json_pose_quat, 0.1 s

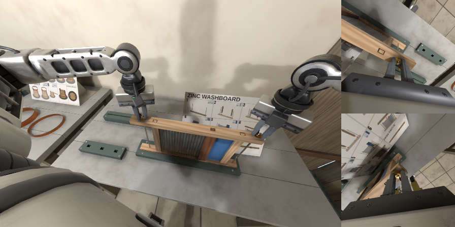R 436 -145 271, 0 0 -100, -33 -94 0, 15. L 345 255 271, 0 0 -100, -51 86 0, 15. Base. Head 24 45. Camera 115 33 583, 65 29 -70, 41 -91 0
{"right": {"position": [0.436, -0.145, 0.271], "rotation": [0.002, -0.986, 0.169, 0.001], "gripper": 0.015}, "left": {"position": [0.345, 0.255, 0.271], "rotation": [0.000, -0.264, 0.964, 0.000], "gripper": 0.015}, "base": [0.000, 0.000, 0.000], "head": [0.419, 0.779]}

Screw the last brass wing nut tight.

{"right": {"rotation": [-0.001, -0.920, 0.391, 0.004], "gripper": 0.000}, "left": {"position": [0.344, 0.255, 0.271], "rotation": [0.000, -0.023, 1.000, -0.001], "gripper": 0.000}}
